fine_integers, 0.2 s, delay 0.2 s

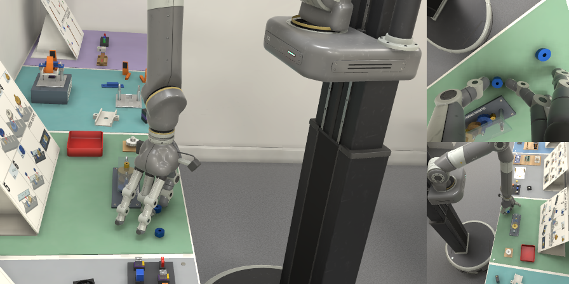R 443 50 786, 0 0 -100, 74 67 0, 31, tips 0 -29 176, 30 108 169, 0 25 178, -30 107 170. Camera 750 1143 1502, -33 -84 -43, -94 33 10
44265,5007,78560,-12787,-28680,8,3099,0,-2896,17574,3034,10842,16944,0,2533,17768,-3034,10707,16990

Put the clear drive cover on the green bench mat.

44567,4220,82550,-13590,-28314,4,5830,0,-4180,17579,3034,12334,15791,0,3876,17773,-3034,12381,15765
